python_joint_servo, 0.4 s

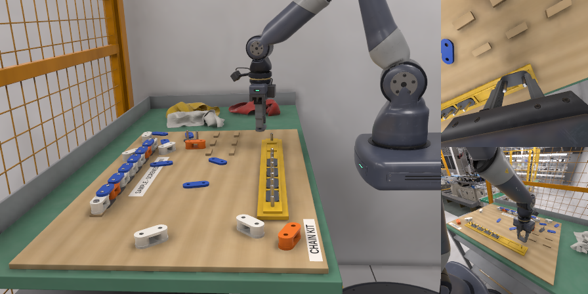R joints 12 29 100 0 50 -3, 448 -84 95, 1 -1 -100, -15 -99 1, 45. Torso joints 505. Base. Camera 398 1256 422, 13 -95 -29, -99 -12 -5
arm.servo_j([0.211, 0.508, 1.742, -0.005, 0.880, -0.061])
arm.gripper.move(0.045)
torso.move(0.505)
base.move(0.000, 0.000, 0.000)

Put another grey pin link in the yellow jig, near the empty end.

arm.servo_j([0.124, 0.492, 1.892, 0.004, 0.748, -0.126])
arm.gripper.move(0.035)
